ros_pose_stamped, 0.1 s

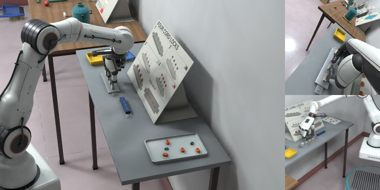R 628 260 30, 0 -3 -100, 30 95 -3, 5, tips 24 47 155, 25 86 157, 9 61 105, -14 57 94, -31 55 84. Base. Camera -268 -1226 1077, 49 68 -55, 82 -58 1
pose: {position: {x: 0.6276, y: 0.2598, z: 0.0296}, orientation: {x: 0.153, y: 0.988, z: -0.013, w: 0.001}}
gripper: {position: 0.0052}
thumb: {thumb_x: 0.0245, thumb_y: 0.0473, thumb_z: 0.1549}
index: {index_x: 0.0252, index_y: 0.0862, index_z: 0.1571}
middle: {middle_x: 0.0091, middle_y: 0.0614, middle_z: 0.1052}
ring: {ring_x: -0.0140, ring_y: 0.0572, ring_z: 0.0936}
little: {little_x: -0.0306, little_y: 0.0553, little_z: 0.0842}
base: {forward: 0.0000, left: 0.0000, turn_left: 0.000}

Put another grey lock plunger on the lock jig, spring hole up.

pose: {position: {x: 0.6273, y: 0.2579, z: 0.0420}, orientation: {x: 0.153, y: 0.988, z: -0.013, w: 0.001}}
thumb: {thumb_x: 0.0246, thumb_y: 0.0476, thumb_z: 0.1548}
index: {index_x: 0.0252, index_y: 0.0861, index_z: 0.1570}
middle: {middle_x: 0.0083, middle_y: 0.0619, middle_z: 0.1048}
ring: {ring_x: -0.0141, ring_y: 0.0572, ring_z: 0.0933}
little: {little_x: -0.0299, little_y: 0.0554, little_z: 0.0840}
